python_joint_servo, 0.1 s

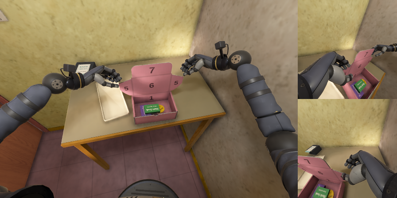R joints 43 32 -27 83 75 -62 26, 638 -136 1010, -12 72 -69, 99 15 -1, 23, tips 15 28 124, 21 66 125, 4 65 125, -12 66 121, -28 68 109. L joints 25 58 -32 110 90 -32 30, 533 168 1022, 1 -82 -57, -99 8 -14, 23, tips 15 -28 124, 21 -66 125, 4 -66 125, -13 -66 122, -28 -69 109. Torso joints 738. Base. Head 3 52. Camera 124 5 1442, 61 4 -79, 6 -100 0
right.servo_j([0.747, 0.555, -0.479, 1.446, 1.312, -1.088, 0.447])
right.gripper.move(0.023)
right.move_thumb(0.015, 0.028, 0.124)
right.move_index(0.021, 0.066, 0.125)
right.move_middle(0.004, 0.065, 0.125)
right.move_ring(-0.012, 0.066, 0.121)
right.move_little(-0.028, 0.068, 0.109)
left.servo_j([0.436, 1.019, -0.556, 1.915, 1.577, -0.565, 0.530])
left.gripper.move(0.023)
left.move_thumb(0.015, -0.028, 0.124)
left.move_index(0.021, -0.066, 0.125)
left.move_middle(0.004, -0.066, 0.125)
left.move_ring(-0.013, -0.066, 0.122)
left.move_little(-0.028, -0.069, 0.109)
torso.move(0.738)
base.move(0.000, 0.000, 0.000)
head.move(0.061, 0.916)

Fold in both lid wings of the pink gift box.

left.servo_j([0.442, 1.012, -0.583, 1.940, 1.296, -0.532, 0.899])
left.move_index(0.021, -0.066, 0.126)
left.move_middle(0.004, -0.065, 0.125)
left.move_ring(-0.013, -0.067, 0.121)
left.move_little(-0.028, -0.068, 0.109)
